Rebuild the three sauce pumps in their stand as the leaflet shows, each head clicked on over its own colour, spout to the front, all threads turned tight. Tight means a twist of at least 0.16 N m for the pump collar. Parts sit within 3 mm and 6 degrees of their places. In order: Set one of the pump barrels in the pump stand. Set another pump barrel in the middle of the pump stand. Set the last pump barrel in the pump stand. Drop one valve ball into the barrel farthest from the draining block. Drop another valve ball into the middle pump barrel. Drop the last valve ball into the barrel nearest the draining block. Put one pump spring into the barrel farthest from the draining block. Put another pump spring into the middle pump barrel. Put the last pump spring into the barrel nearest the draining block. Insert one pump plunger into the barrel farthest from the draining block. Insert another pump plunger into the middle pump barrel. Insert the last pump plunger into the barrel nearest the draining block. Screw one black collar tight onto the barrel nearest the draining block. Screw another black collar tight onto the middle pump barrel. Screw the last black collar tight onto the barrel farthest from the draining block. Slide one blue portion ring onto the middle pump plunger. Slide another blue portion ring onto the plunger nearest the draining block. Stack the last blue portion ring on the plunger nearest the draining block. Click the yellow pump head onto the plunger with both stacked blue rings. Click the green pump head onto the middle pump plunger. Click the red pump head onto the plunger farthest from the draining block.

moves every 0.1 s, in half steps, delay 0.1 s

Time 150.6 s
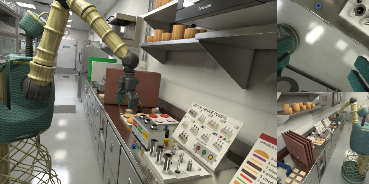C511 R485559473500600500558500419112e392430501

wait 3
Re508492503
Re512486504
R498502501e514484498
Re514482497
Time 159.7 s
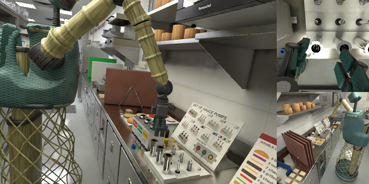C511 R531588468500600500507500400062e468428464

hold
R489526511
R483556518
R484566519
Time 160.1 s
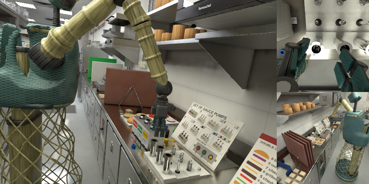C511 R530590469500600500507500400062e470429464

R491554515
R492530507
R496508502
hold
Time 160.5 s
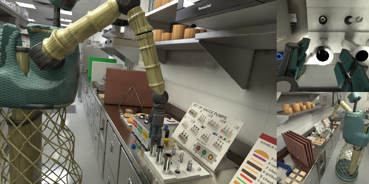C511 R528602472500600500507500400062e476436467

R500498500500500500466
hold
hold
R498500501
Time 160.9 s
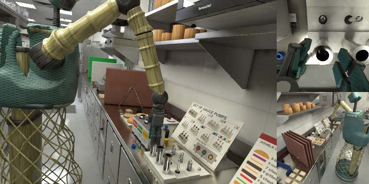C511 R528602472500600500507500400045e475436467

hold
hold
hold
hold
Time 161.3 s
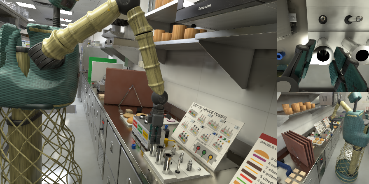C511 R528602472500600500507500400039e475436467

R500462500
R500426504
R496406521
R491408541
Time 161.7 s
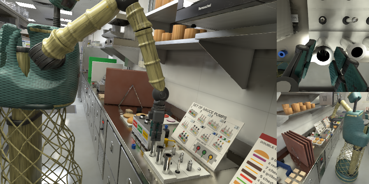C511 R528594472500600500507500400039e471431467

R491416562e456442529
R488428576e461450537
R487438585e467456552
R484448593e472464559
